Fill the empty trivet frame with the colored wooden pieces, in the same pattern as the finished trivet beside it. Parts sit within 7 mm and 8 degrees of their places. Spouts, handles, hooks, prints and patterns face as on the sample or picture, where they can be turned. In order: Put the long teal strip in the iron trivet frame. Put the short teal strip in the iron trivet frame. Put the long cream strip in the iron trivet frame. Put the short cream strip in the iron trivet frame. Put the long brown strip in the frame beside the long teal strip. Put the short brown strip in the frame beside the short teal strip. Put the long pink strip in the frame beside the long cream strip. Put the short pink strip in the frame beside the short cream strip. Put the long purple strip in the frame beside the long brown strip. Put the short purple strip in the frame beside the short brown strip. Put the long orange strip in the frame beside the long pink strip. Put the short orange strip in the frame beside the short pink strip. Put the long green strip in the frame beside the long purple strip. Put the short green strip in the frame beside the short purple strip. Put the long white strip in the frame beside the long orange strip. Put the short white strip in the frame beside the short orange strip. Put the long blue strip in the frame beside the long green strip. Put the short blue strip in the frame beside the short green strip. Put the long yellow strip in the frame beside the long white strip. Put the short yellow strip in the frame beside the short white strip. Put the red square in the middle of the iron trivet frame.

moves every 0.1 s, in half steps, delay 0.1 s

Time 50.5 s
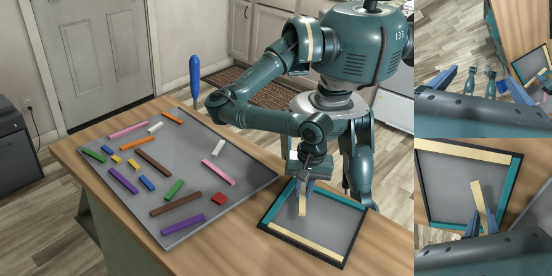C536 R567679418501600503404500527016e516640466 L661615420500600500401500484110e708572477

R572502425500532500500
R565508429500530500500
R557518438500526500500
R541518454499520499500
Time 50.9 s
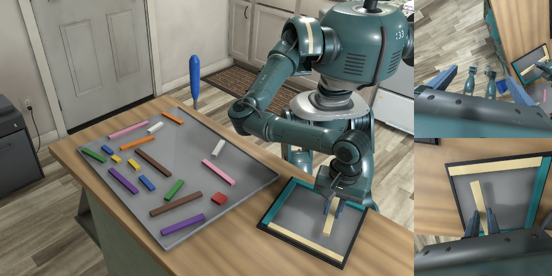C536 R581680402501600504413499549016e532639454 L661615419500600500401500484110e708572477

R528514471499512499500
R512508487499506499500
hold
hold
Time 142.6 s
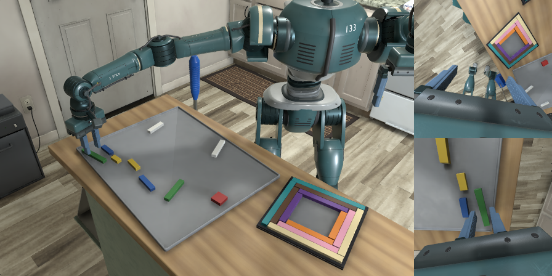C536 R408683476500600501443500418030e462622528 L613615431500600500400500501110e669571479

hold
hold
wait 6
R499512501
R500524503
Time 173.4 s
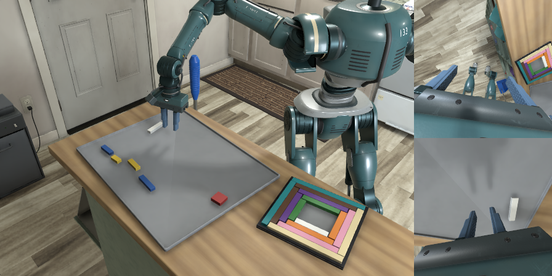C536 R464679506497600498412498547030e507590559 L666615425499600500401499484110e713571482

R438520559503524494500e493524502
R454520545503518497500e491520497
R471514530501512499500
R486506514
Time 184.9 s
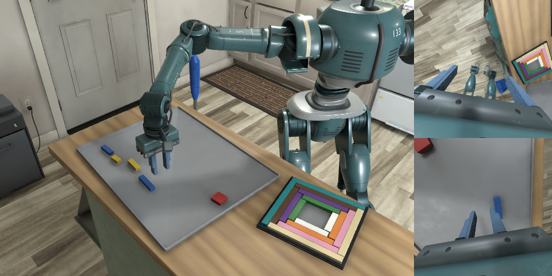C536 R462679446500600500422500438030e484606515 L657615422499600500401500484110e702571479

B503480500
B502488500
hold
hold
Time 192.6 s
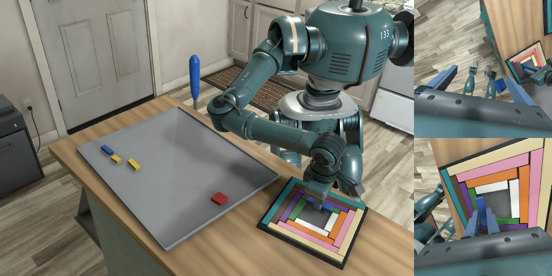C536 R574682418513597520446524419016e512637459 L650615420499600500401500484110e697571477

R500526500
R500524500
R503516503
R504508507
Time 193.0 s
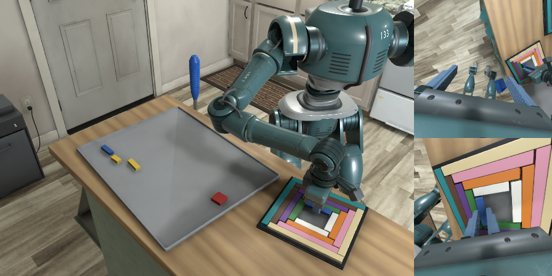C536 R574687418512597519446523419016e512639459 L650615420499600500401500484110e697571477

hold
R501500501500500500510
R501500501501500501508
hold
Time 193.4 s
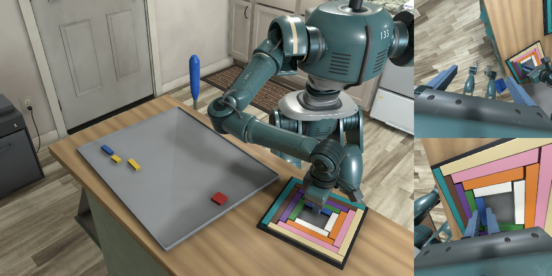C536 R575688419512597519446523419019e512639459 L650615420500600500401500484110e697571477

R500500500500500500500
hold
hold
R500488500
R496476502500500500506
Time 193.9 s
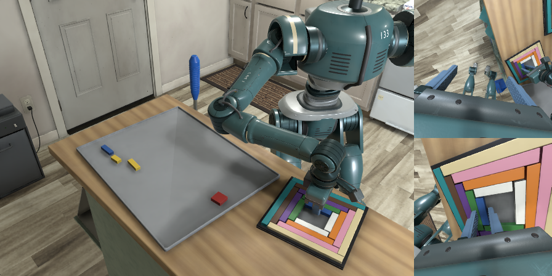C536 R575688419512597519446523419024e512639459 L650615420499600500401500484110e697571477

R478470509
R454468519499502501500
R426470529
R407476536497504503500
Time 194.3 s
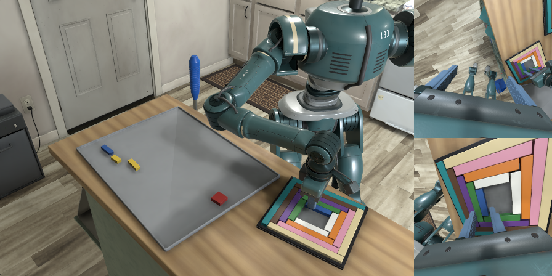C536 R568681422512598518445522419030e504635464 L650615420499600500401500484110e697571477

R400486540497504503500
R400496540497504503500
R400500540497502503500
R400500540499502504500
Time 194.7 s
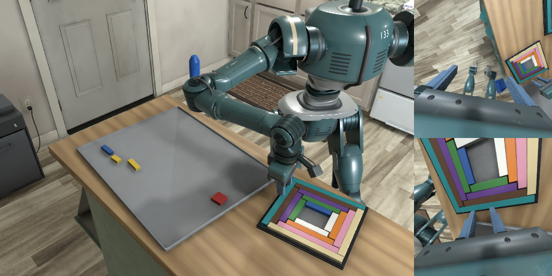C536 R547679431510598515442519420030e490628481 L650615420499600500401499484110e697571477

R400500540499504504500
R399500539497504503500
R400500540497502503500
R400500540497502503500
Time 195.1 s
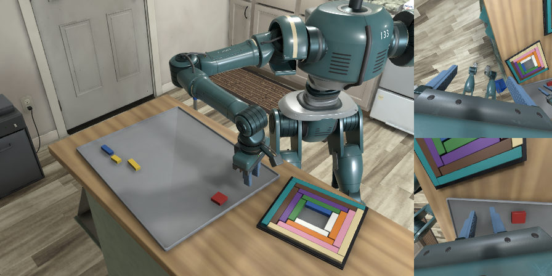C536 R525679439508599513440516421030e481617499 L650615420499600500401500484110e697571477

R402500539497504503500
R399500539497504503500
R399500539497504503500
R400500538497504503500e501456559
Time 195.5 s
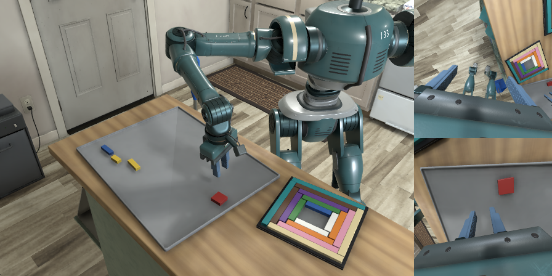C536 R504679448507599511438513422030e479604514 L650615420499600500401500484110e697571477

R399500539497504503500e504466554
R400500540497504503500e505472547
R399500539497502503500
R400500538497502503500
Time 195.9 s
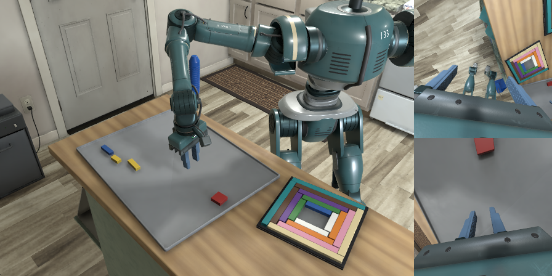C536 R482679457505600508436510424030e480597524 L650615420499600500401500484110e697571477

R399500539497504503500
R399500539496504504500
R399500539496504504500
R400500540
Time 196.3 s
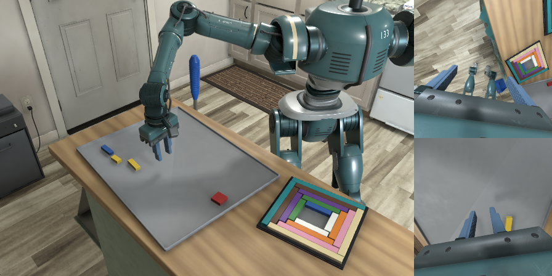C536 R461679466503600505434506425030e481595529 L650615420499600500401500484110e697571477

R400500538497502503500
R400502538496504502500e496520502
R399502539494504503500
R402506539
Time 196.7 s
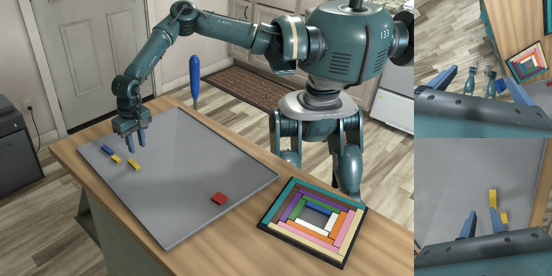C536 R439679474502600503432504427030e481598529 L650615420499600500401499484110e697571477

R407514536499502504500
R419522530497504503500
R438518524
R461512515
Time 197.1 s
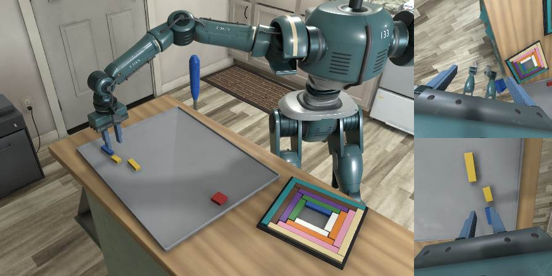C536 R421682482501600500430501428030e479604522 L650615420499600500401500484110e697571477

R482506507500500503500
hold
hold
hold
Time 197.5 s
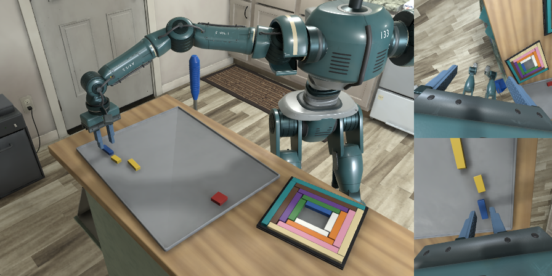C536 R417683483500600500430500428030e479605521 L650615420499600500401500484110e697571477

hold
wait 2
R499512501
R497524503
R497526503
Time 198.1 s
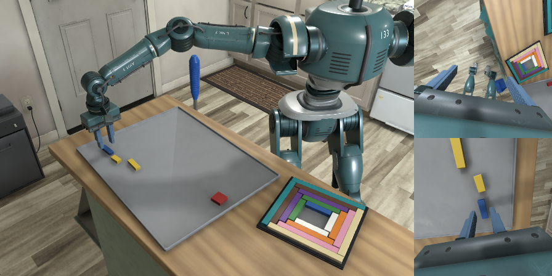C536 R417685484500600500430500428030e479606520 L650615420499600500401500484110e697571477

R499520501
R500512500
hold
hold
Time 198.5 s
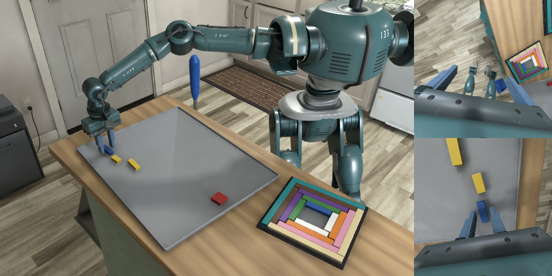C536 R417688484500600500430500428030e479607519 L650615420499600500401500484110e697571477

R500500500500500500480
hold
hold
hold
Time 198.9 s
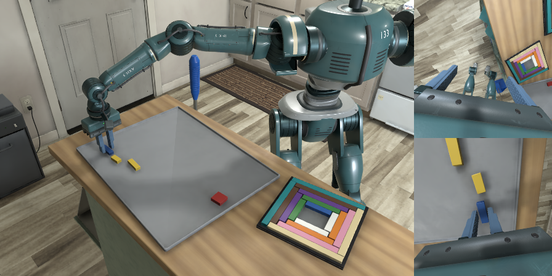C536 R417688484500600500430500428017e479608519 L650615420499600500401500484110e697571477

hold
hold
R500484500500500500494
R504470498500502500500
R522464491500506500500
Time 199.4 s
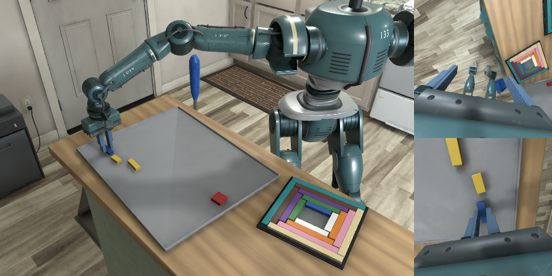C536 R417686484500600500430500428016e479606520 L650615419500600500401500484110e697571477

R548466479501512501500
R574472466503520503500e511460544
R594478457502524504500
R602488454502526504500
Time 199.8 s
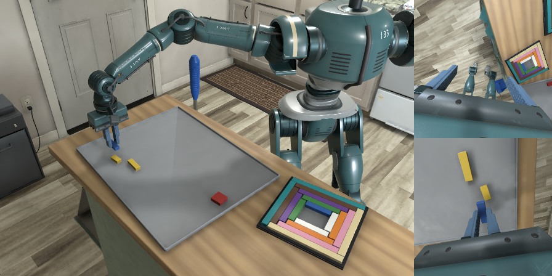C536 R429680478498600502423499437016e481598528 L650615420500600500401500484110e697571477

R604498455500528503500
R602502454500528503500
R602500454500528503500
R602500454503528503500e498500487
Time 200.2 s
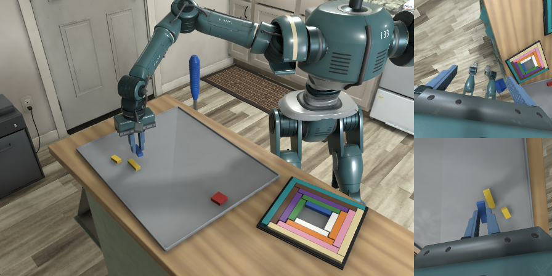C536 R450679468495600503412497453016e482592529 L650615420500600500401500484110e697571477

R602500454502528504500
R602500454500528503500
R602502457500528503500
R601502455500528506500
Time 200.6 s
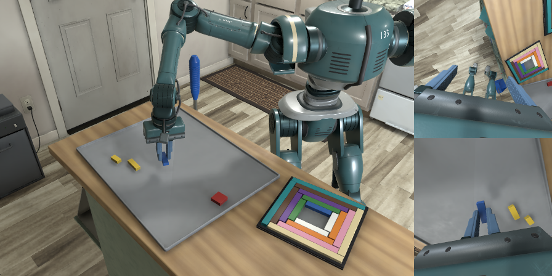C536 R472679458493600505404494472016e481594523 L650615420500600500401500484110e697571477

R599500454500528506500
R599500454499528504500
R601500455499528504500
R601500455500528506500
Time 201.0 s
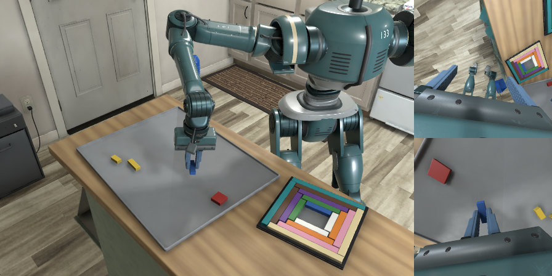C536 R494679448490599506401490491016e479603512 L650615420500600500401500484110e697571477

R599500454500528506500
R599500454499528504500
R599500454497528506500
R599500454497528506500e542576407
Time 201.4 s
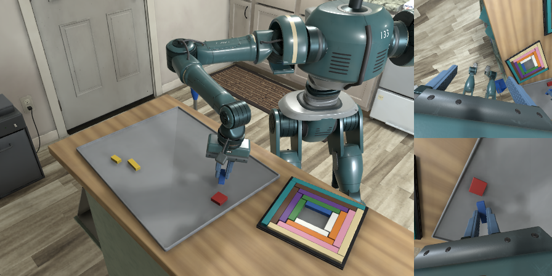C536 R515679438487599508402486512016e483621494 L650615420500600500401500484110e697571477

R601500452497528506500e554564403
R602500454497526506500
R601502455499526504500e569536408
R601502455499528504500e572510411
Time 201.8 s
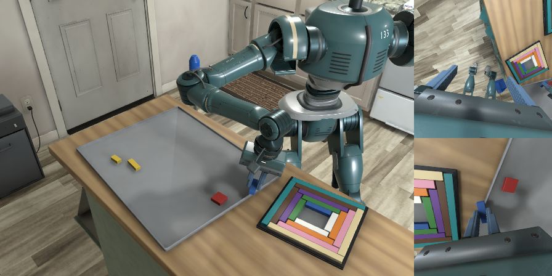C536 R537679428484598510407482531016e495633474 L650615420500600500401500484110e697571477

R601502455497526506500e573490415
R594510460497524506500e572480425
R583518463497522506500e564476439
R559518473497516503500e551488458
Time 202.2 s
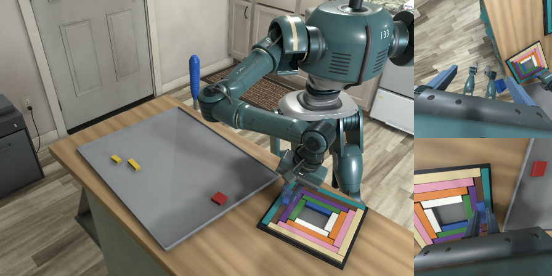C536 R557680419482598512415478548016e510630458 L650615420500600500401500484110e697571477

R536512482499510501500
R517506491
R506502497500502500500
hold
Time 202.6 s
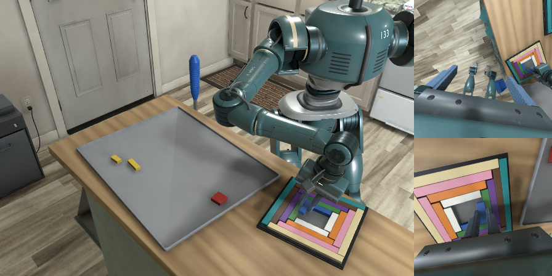C536 R564682415481597512419477554016e515630454 L650615420500600500401500484110e697571477

hold
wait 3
R501508499
R503518497
R503524497501500501500
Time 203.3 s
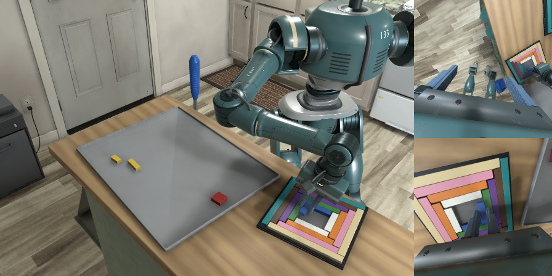C536 R565684415481597513419477554016e515631454 L650615420499600500401500484110e697571477

R500522500
R496516502
R493508504
hold
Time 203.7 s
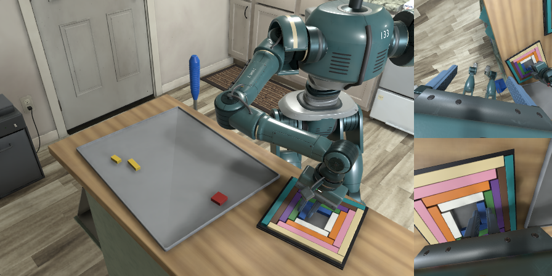C536 R564688415481597513419476554016e515632455 L650615420499600500401500484110e697571477

R499502501500500500510
R499500501500500500508
hold
R500500500
